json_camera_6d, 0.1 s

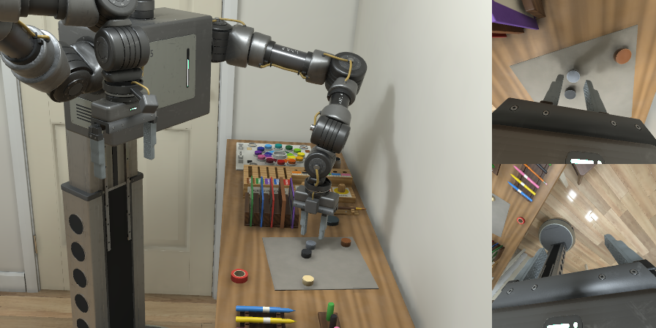R -220 -5 1074, -5 92 39, -59 29 -75, 110. L 181 184 1588, -5 92 39, 91 20 -36, 40. Base. Camera 833, 5 -92 -39
{"right": {"position": [-0.220, -0.005, 1.074], "rotation": [0.805, 0.270, -0.528, -0.591, 0.287, -0.754], "gripper": 0.110}, "left": {"position": [0.181, 0.184, 1.588], "rotation": [0.407, -0.338, 0.849, 0.912, 0.200, -0.357], "gripper": 0.040}, "base": [0.000, 0.000, 0.000]}

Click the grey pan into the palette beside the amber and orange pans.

{"right": {"position": [-0.220, -0.005, 1.074], "rotation": [0.805, 0.270, -0.528, -0.591, 0.287, -0.754], "gripper": 0.110}, "left": {"position": [0.178, 0.197, 1.594], "rotation": [0.406, -0.339, 0.848, 0.912, 0.200, -0.357], "gripper": 0.040}, "base": [0.000, 0.000, 0.000]}
